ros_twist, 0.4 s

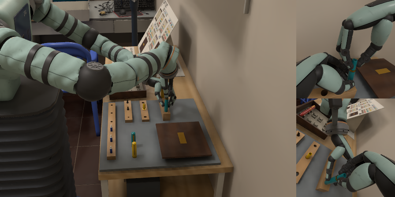R 552 -63 108, 0 -2 -100, 35 94 -2, 3, tips 12 33 103, 20 49 105, 6 48 104. L 551 -56 67, -1 -82 -58, -100 1 0, 7, tips 12 -30 104, 20 -50 105, 6 -49 105. Base. Camera 391 -1082 661, 8 87 -48, 100 -9 0

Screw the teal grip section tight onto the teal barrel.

right_twist: {linear: {x: -0.002, y: 0.003, z: 0.000}, angular: {x: 0.01, y: 0.01, z: -1.97}}
right_gripper: {position: 0.000}
right_thumb: {thumb_x: 0.001, thumb_y: 0.003, thumb_z: 0.000}
right_index: {index_x: 0.000, index_y: 0.000, index_z: 0.000}
right_middle: {middle_x: 0.001, middle_y: -0.004, middle_z: -0.003}
left_twist: {linear: {x: 0.000, y: 0.001, z: 0.000}, angular: {x: 0.00, y: 0.00, z: 0.00}}
left_gripper: {position: 0.000}
left_thumb: {thumb_x: 0.000, thumb_y: 0.000, thumb_z: 0.000}
left_index: {index_x: 0.000, index_y: 0.000, index_z: 0.000}
left_middle: {middle_x: -0.001, middle_y: 0.003, middle_z: 0.000}
cmd_vel: {linear: {x: 0.000, y: 0.000}, angular: {z: 0.000}}
